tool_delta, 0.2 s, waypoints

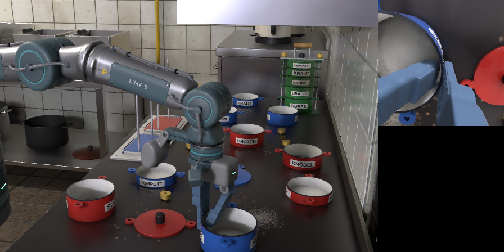R 32 467 786, -1 100 1, -82 -1 57, 4. Base. Camera 505, 0 32 95, 100 0 0

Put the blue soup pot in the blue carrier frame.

R489520470501500500496 B500499500
